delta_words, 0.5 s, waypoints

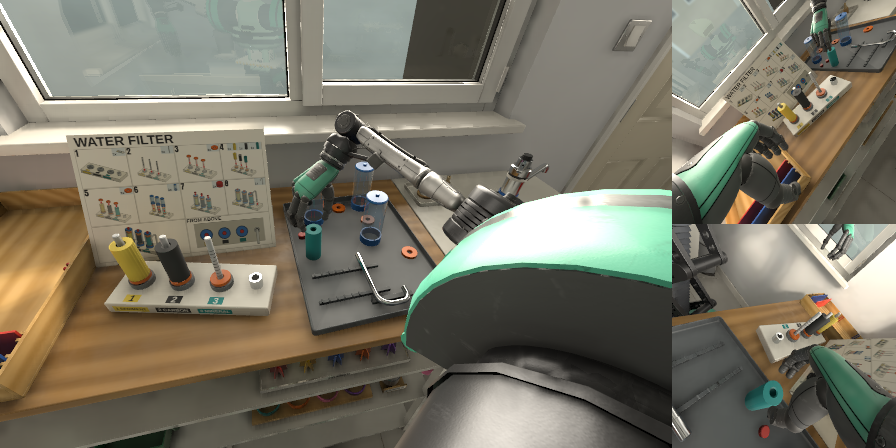R -31 420 515, -1 100 0, -80 -1 -59, 50, tips 15 14 124, 23 80 125, 6 80 125, -10 40 66, -21 40 59. L -439 280 130, 1 100 0, -16 0 -99, 50, tips 15 -14 124, 21 -79 125, 4 -79 125, -12 -80 122, -27 -82 109. Base. Head -45 37. Camera 542, 3 64 77, 100 -5 0

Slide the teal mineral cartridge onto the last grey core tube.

R left 1 down 52 tipaway 1 cw 1 tipright 1 close 1t500500500i500500500m500500500r500500500l500500500 L right 0 open 1t500500500i500500500m500499500l500499500 B500500500
